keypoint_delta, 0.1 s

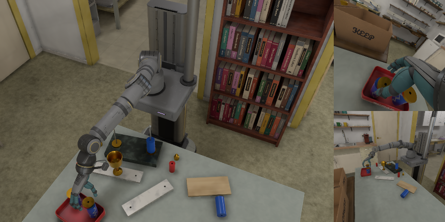R -291 1045 531, 25 94 -23, -68 0 -73, 58, tips 12 4 104, 18 74 105, 3 74 105. Base. Camera 1954, 0 73 69, 100 0 0

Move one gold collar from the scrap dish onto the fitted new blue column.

R498514506504500503498500496t500500500i500500500m500500500
